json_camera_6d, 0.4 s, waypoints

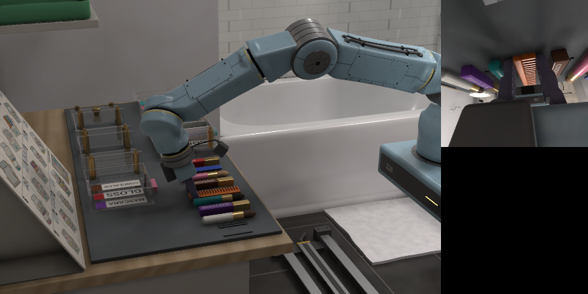R -58 103 1391, 31 84 44, -27 -37 89, 27. Base. Camera 665, -1 -92 -39
{"arm": {"position": [-0.058, 0.103, 1.391], "rotation": [-0.911, 0.397, -0.112, -0.270, -0.368, 0.890], "gripper": 0.027}, "base": [0.000, 0.000, 0.000]}

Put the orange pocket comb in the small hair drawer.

{"arm": {"position": [-0.058, 0.089, 1.386], "rotation": [-0.914, 0.389, -0.112, -0.267, -0.372, 0.889], "gripper": 0.022}, "base": [0.000, 0.000, 0.000]}
